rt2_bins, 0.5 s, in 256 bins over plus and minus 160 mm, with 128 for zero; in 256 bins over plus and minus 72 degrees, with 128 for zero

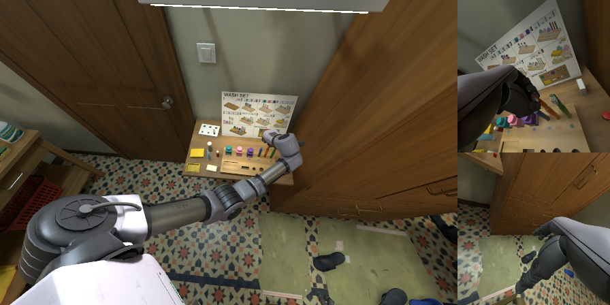R 270 -330 84, 0 0 -100, 100 0 0, 96, tips 15 -12 123, 26 105 124, 5 106 125, -16 106 122, -40 102 103. L 676 205 184, 9 5 -100, -55 -83 -9, 2, tips 15 -39 124, 22 -61 126, 5 -52 125, -12 -43 56, -28 -41 51. Base. Head 45 60. Camera 207 47 856, 35 36 -86, 71 -70 0

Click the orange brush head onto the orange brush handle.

0 128 128 128 128 128 128 0 128 128 128 128 128 128 128 128 128 128 128 128 128 128 128 128 128 131 128 128 128 255 128 128 128 128 128 128 128 128 128 128 128 128 128 128 128 128 128 128 128 128
